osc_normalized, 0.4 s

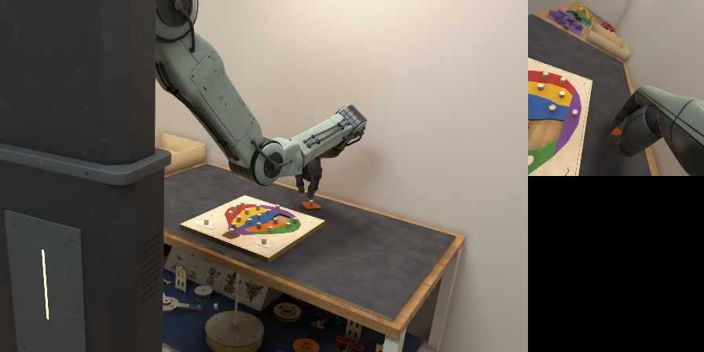R 695 -128 77, -2 1 -100, 61 79 -1, 7, tips 19 37 149, 21 76 150, 8 52 89, -13 49 79. Base. Camera -655 -477 579, 89 32 -32, 36 -93 8

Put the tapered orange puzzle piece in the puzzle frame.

[0.232, -0.040, -0.071, 0.005, -0.004, -0.009, 0.87, 0.000, 0.000, 0.000, 0.000, 0.000, 0.000, 0.000, 0.000, 0.000, 0.000, 0.000, 0.000, 0.000, 0.000, 0.000]
